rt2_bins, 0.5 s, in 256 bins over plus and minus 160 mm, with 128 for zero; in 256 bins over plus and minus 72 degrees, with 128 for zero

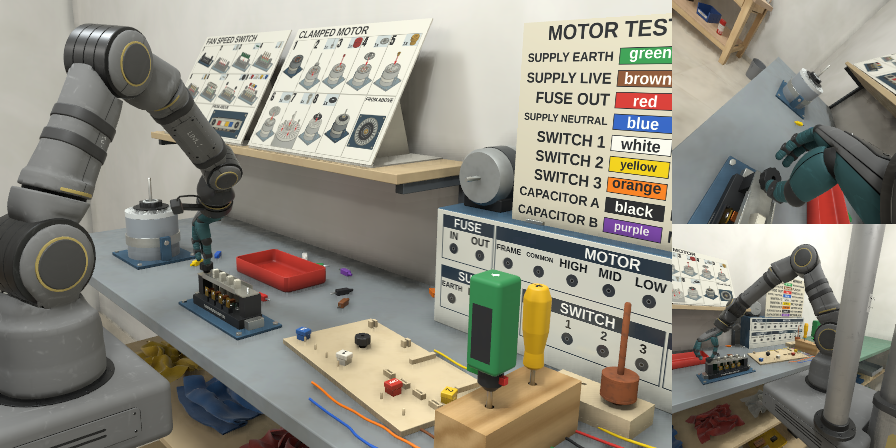R 419 274 93, 0 -1 -100, 27 96 -1, 27, tips 12 22 104, 20 62 105, 5 62 105. Base. Camera -135 -810 442, 61 76 -23, 78 -63 0

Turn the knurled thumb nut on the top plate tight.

0 128 128 143 128 128 128 150 129 123 128 128 128 128 128 128 128 128 128 128
